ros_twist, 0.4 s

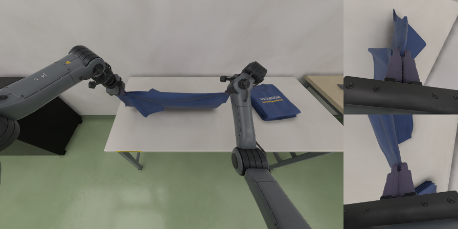R 725 -327 1066, 42 0 -91, 91 1 42, 4. L 724 287 1067, 43 0 -90, 90 0 43, 6. Base. Head 0 54. Camera 233 0 1532, 58 0 -81, 0 -100 0

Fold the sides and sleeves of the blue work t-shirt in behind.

right_twist: {linear: {x: 0.043, y: -0.002, z: -0.001}, angular: {x: 0.00, y: -0.01, z: 0.00}}
right_gripper: {position: 0.001}
left_twist: {linear: {x: 0.043, y: 0.001, z: -0.002}, angular: {x: 0.00, y: -0.02, z: 0.00}}
left_gripper: {position: 0.007}
cmd_vel: {linear: {x: 0.000, y: 0.000}, angular: {z: 0.000}}
head: {pan: 0.00, tilt: 0.00}
